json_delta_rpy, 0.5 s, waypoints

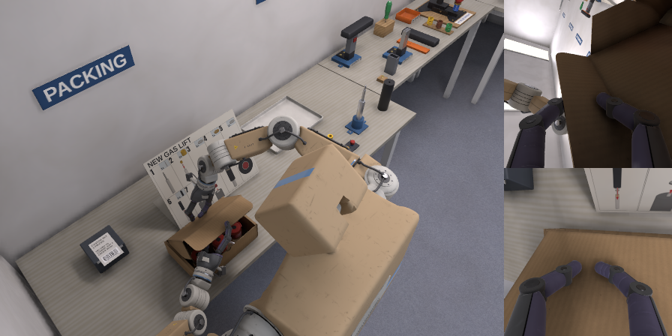R 520 -27 150, 13 33 -93, -9 -93 -34, 16, tips 0 -16 146, 0 16 147. L 391 -23 217, 35 -91 24, 84 20 -50, 24, tips 0 19 146, 0 -22 147. Base. Camera -166 434 1276, 45 -50 -74, -77 -64 -4

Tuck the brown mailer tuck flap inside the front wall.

{"right": {"position": {"x": -0.1, "y": -0.5, "z": -1.6}, "rotation": {"roll": 0.0, "pitch": 0.2, "yaw": 0.0}, "grip": 0.17, "thumb": {"thumb_x": 0.0, "thumb_y": -0.7, "thumb_z": 0.3}, "index": {"index_x": 0.0, "index_y": 5.0, "index_z": 1.1}}, "left": {"position": {"x": 2.5, "y": -0.9, "z": -17.8}, "rotation": {"roll": 1.0, "pitch": -20.5, "yaw": 2.4}, "grip": 0.07, "thumb": {"thumb_x": 0.0, "thumb_y": 0.6, "thumb_z": 0.1}, "index": {"index_x": 0.0, "index_y": 7.3, "index_z": -2.2}}, "base": {"forward": 0.1, "left": 0.1, "turn_left": 0.0}}
